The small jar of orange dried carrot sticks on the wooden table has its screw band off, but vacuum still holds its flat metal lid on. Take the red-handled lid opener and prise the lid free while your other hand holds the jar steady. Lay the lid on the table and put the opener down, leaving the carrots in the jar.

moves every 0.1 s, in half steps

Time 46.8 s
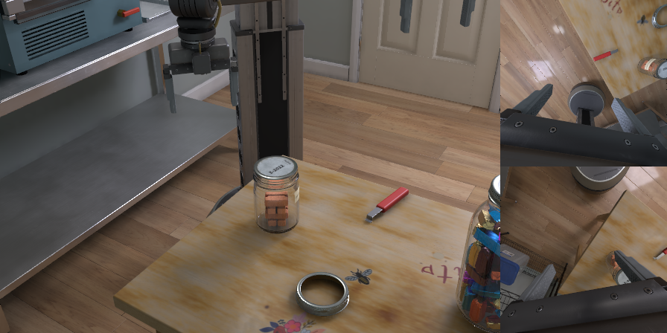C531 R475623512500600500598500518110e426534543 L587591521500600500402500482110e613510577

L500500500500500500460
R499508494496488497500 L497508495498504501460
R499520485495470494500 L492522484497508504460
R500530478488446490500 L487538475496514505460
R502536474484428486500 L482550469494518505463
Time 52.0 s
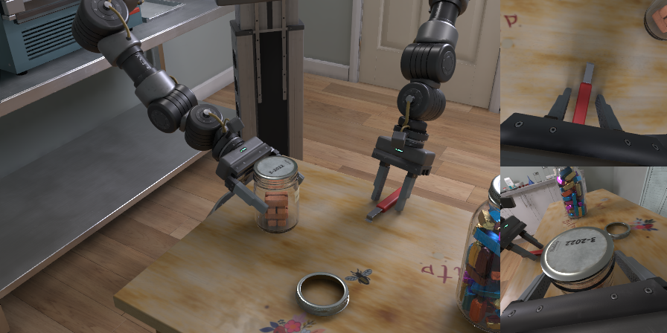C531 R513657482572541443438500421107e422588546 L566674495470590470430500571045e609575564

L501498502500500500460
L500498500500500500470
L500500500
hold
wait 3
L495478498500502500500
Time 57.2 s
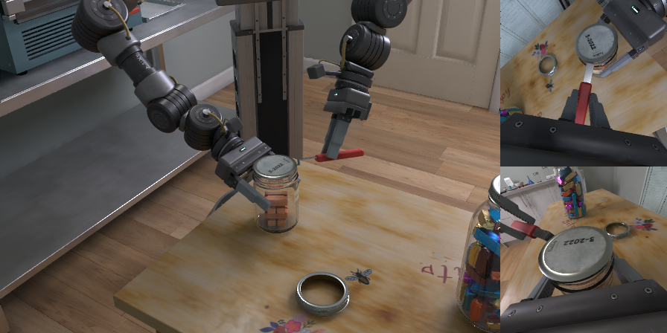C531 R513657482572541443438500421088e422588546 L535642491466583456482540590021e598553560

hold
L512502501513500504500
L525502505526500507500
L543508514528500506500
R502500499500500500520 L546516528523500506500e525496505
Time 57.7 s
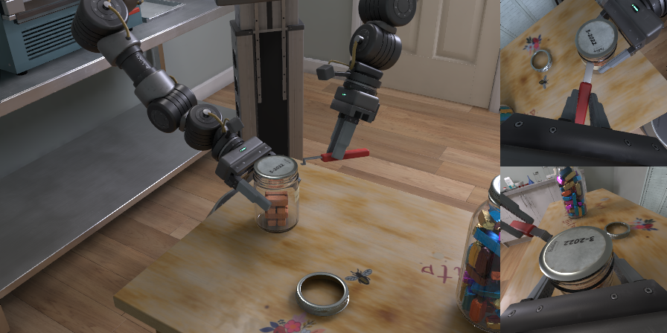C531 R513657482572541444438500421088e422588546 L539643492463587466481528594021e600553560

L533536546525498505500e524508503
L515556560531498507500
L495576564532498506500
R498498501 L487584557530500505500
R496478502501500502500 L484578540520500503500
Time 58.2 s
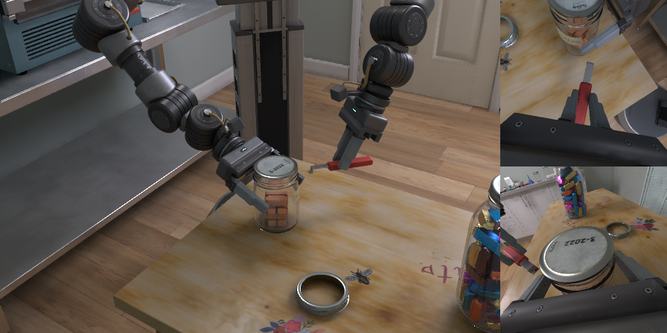C531 R513657482572541444438500421108e422588546 L542657505459590487479504598021e601561560

R493458504505500504500 L492566524
R492442506505500506500 L501546511
R493438508506500508500 L503528505500500500500
R495442507505500506500 L503514501
R494454505505500504500
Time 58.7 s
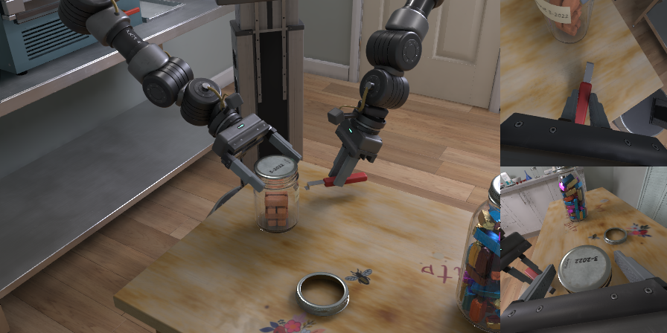C531 R512644484570546445438500421108e417576545 L541668509458590491479500598021e599570561

R496474505502500504500
R498484501
R500496500501500502500
hold
R500500500
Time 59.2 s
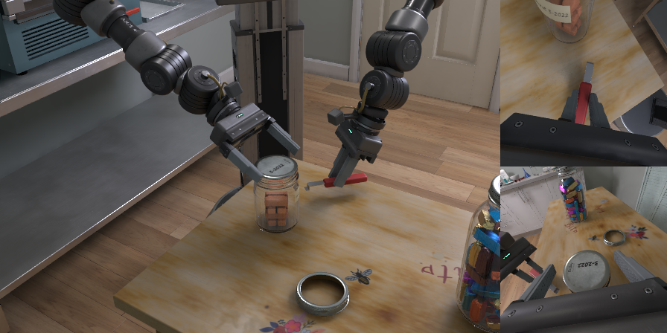C531 R511641484569548446438500422108e416572545 L541668509458590491479500598021e599570561

hold
hold
R500500500500500500471
hold
hold
hold
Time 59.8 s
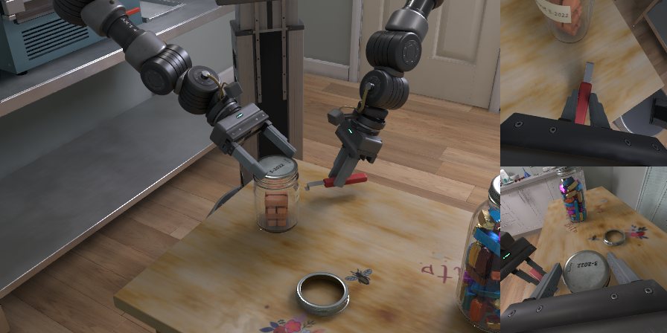C531 R511641484569548446438500422083e416572545 L541668509458590491479500598021e599570561

hold
hold
R501498502500500500495
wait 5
R490486494
R479472486500502500500
R453466466501512502500
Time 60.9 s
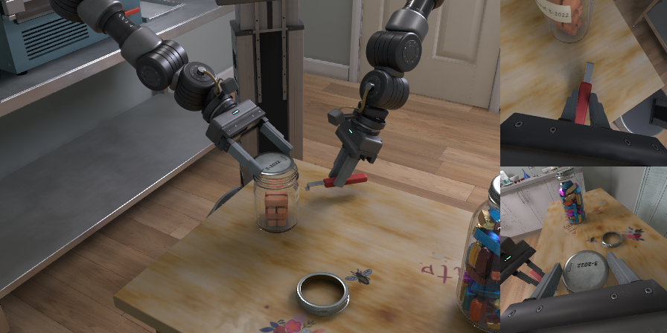C531 R509637482568548445437500422083e414571545 L541668509458590491479500598021e599570561

R431476450504524503500e479470507
R416494438504534503500
R414518439504536503500
R420540442501534502500
R422556446501532502500
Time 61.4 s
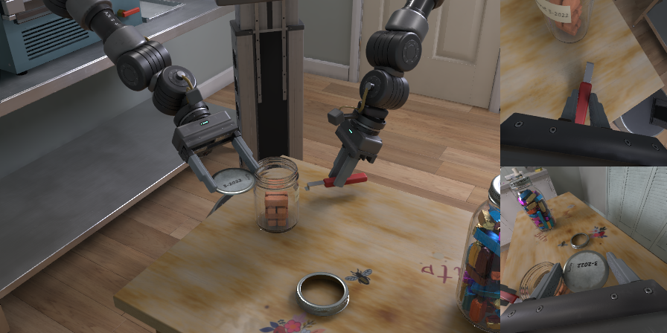C531 R489640468550551430419500441083e410569547 L541668509458590491478500598021e599570561

R433572454501528502500
R446582461500522500500
R461594473500514500500
R475596482e536564499
R486588489498504501500
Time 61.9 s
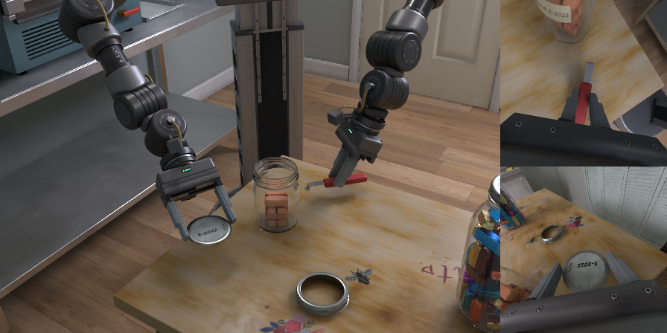C531 R478662460541552425412501453083e415583547 L541668509458590491478500598021e599570561

R495572496
R501556502
R502538504500500500500
R501522502
R501512502
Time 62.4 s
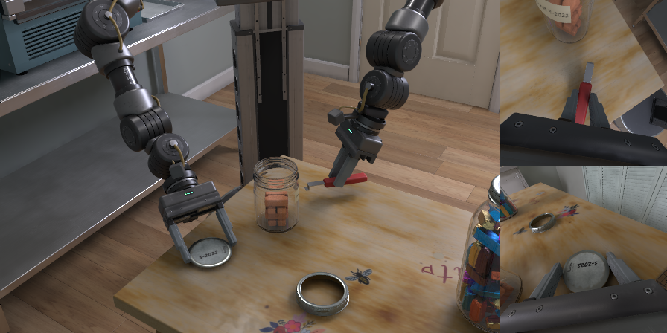C531 R478673460540551424411500454083e421593548 L541668509458590491479500598021e599570561

hold
R501502502
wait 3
R500500500500500500519
hold
hold
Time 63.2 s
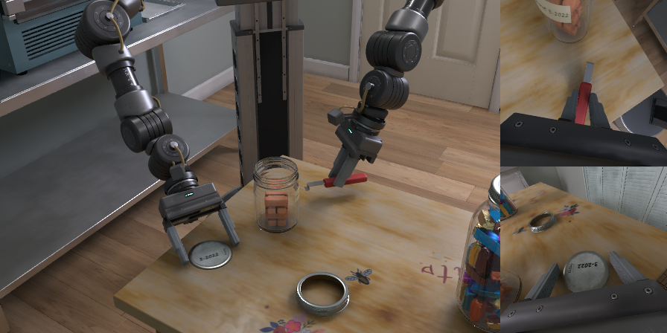C531 R478673460540551424411500454100e422593548 L541668509458590491478500598021e599570561

hold
R497486508 L500508500
R490466519 L500522500
R483440532500500500508 L501530502
R476418544 L501526502
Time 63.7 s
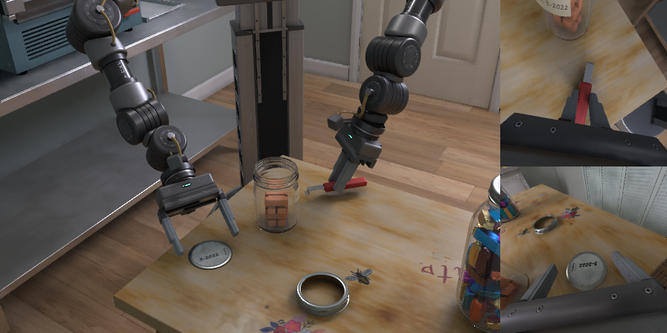C531 R476668463540551424411500454102e416589549 L541671509458590491479500598021e598573561

R477414546e428430517 L500516500
R480428540e445442515 L501510502
R489456526 L501506502
R495480512
hold
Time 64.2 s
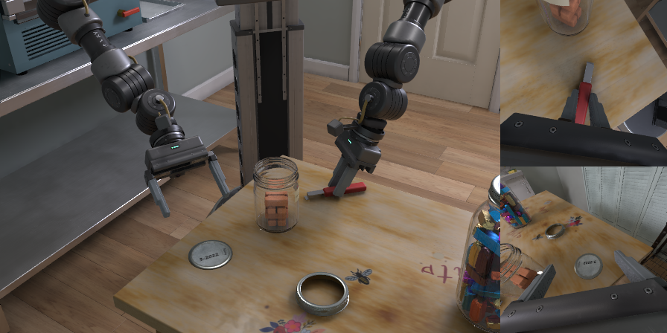C531 R472653471540551424411500454110e404577552 L541674509458590491478500598021e597575561

hold
hold
L500500500500500500525
hold
hold
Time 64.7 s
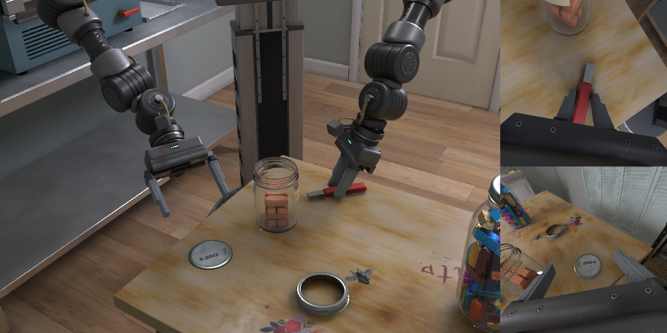C531 R472653471540551424411500454110e404577552 L541674509458590491478500598036e597575561

hold
hold
hold
L503484501
L504458500
L507426501500500500534
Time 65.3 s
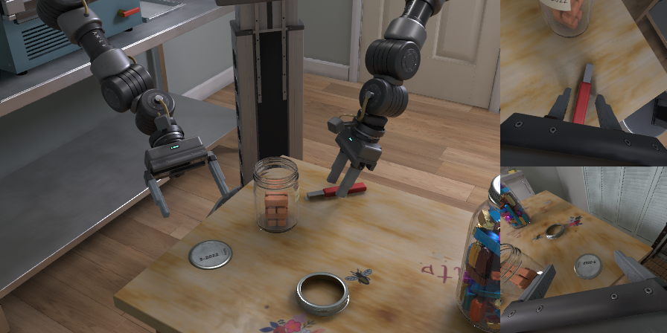C531 R472653471540551424411500454110e404577552 L542671509458590491478500598046e599572561

L511402503
L511400503
L510414502
L504446503e512454501
L501474502
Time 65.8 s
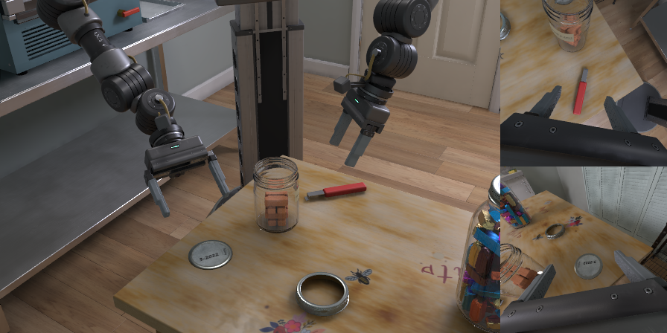C531 R472653471540551424411500454110e404577552 L544650509458590490478500598080e606557561

hold
hold
hold
hold
hold
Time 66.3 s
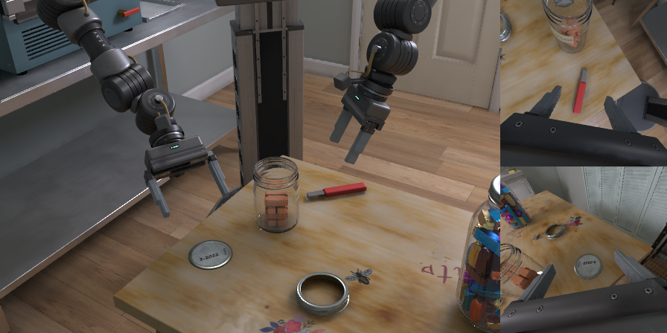C531 R472653471540551424411500454110e404577552 L544650509458590491478500598080e606556561

hold
hold
hold
hold
hold
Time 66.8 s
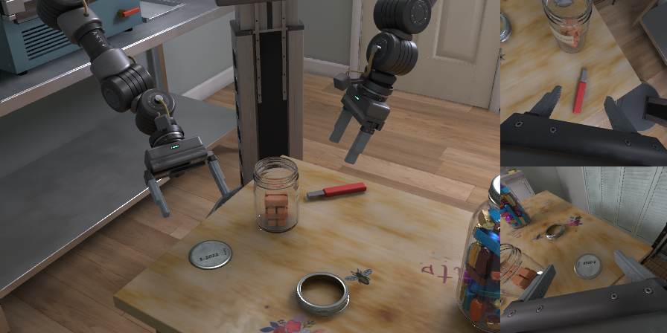C531 R472653471540551424411500454110e404577552 L544650509458590491478500598080e606556561

done
